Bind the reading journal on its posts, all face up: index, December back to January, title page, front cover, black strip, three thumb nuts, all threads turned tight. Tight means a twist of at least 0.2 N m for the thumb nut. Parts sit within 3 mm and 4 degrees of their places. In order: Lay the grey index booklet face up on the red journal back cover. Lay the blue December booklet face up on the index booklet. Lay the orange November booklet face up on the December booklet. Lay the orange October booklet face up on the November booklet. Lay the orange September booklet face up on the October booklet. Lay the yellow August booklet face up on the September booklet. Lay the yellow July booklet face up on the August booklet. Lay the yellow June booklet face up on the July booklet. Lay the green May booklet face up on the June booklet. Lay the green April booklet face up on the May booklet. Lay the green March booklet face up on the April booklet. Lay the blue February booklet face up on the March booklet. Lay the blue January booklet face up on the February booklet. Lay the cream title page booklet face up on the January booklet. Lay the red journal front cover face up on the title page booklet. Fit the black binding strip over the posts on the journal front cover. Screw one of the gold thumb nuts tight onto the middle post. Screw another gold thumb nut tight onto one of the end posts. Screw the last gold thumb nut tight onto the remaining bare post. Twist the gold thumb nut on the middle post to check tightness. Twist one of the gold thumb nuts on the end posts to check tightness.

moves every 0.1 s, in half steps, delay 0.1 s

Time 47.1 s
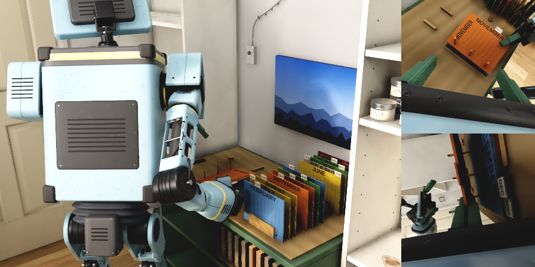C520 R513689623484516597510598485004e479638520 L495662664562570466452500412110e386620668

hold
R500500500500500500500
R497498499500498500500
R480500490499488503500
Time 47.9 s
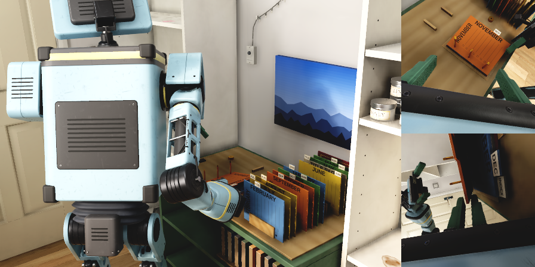C520 R500689615459519589511598485012e487633516 L495662664562570466452500412110e386620668

R440466424497472490500e494434462
R460446412498470482500e495416458
R484432409500464475500e512406458
R511426415501462470500e517412467
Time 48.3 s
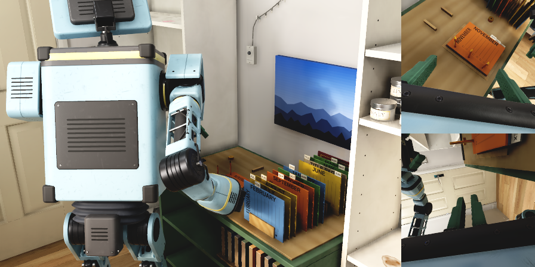C520 R493679598444527579527595487012e487615507 L495662664562570466452500412110e386620668

R533422425502464468500e495440483
R553424435504466465500e473476494
R568430443502468461500e474508504
R584436453502470461500e497536511
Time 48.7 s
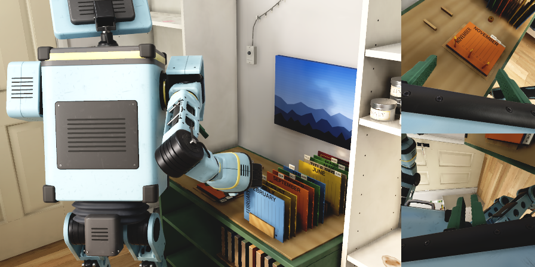C520 R506661581435544562556583500012e484608505 L495662664562570466452500412110e386620668

R597444461502470461500e530538509
R605454473504472459500e564514503
R608464483504474459500e580496500
R613474492506476458500e583494503
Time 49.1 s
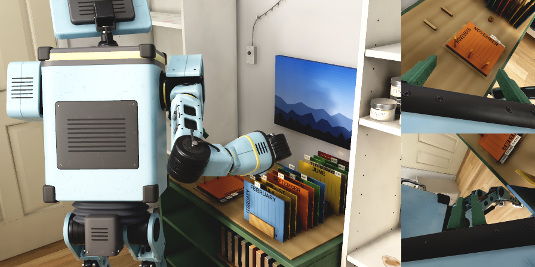C520 R525652576439560551575565513012e495611505 L495662664562570466452500412110e386620668

R613484498508478458500e578498509
R614492504507478456500e574504514
R616498507507478456500e573504519
R612506509505476456500e570504522
